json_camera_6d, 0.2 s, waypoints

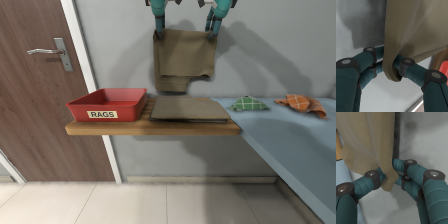R 182 -338 486, 0 26 97, -1 -97 26, 0, tips 0 -13 144, 12 5 145, -12 3 146. L -33 -342 483, 0 26 96, 1 96 -26, 1, tips 0 7 144, 12 -11 147, -12 -11 147. Base. Head 0 25. Camera 166, 0 -91 -42
{"right": {"position": [0.182, -0.338, 0.486], "rotation": [-1.000, 0.009, 0.001, -0.009, -0.965, 0.260], "gripper": 0.000, "thumb": [0.000, -0.013, 0.144], "index": [0.012, 0.005, 0.145], "middle": [-0.012, 0.003, 0.146]}, "left": {"position": [-0.033, -0.342, 0.483], "rotation": [1.000, -0.006, -0.003, 0.005, 0.965, -0.264], "gripper": 0.001, "thumb": [0.000, 0.007, 0.144], "index": [0.012, -0.011, 0.147], "middle": [-0.012, -0.011, 0.147]}, "base": [0.000, 0.000, 0.000], "head": [-0.001, 0.437]}

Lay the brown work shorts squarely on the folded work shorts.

{"right": {"position": [0.184, -0.334, 0.490], "rotation": [-1.000, 0.009, 0.001, -0.009, -0.963, 0.269], "gripper": 0.000, "thumb": [0.000, 0.013, 0.129], "index": [0.012, -0.013, 0.135], "middle": [-0.012, -0.019, 0.134]}, "left": {"position": [-0.032, -0.339, 0.487], "rotation": [1.000, -0.007, -0.002, 0.006, 0.965, -0.263], "gripper": 0.000, "thumb": [0.000, -0.019, 0.128], "index": [0.012, 0.012, 0.135], "middle": [-0.012, 0.011, 0.135]}, "base": [0.000, 0.000, 0.000], "head": [0.001, 0.437]}
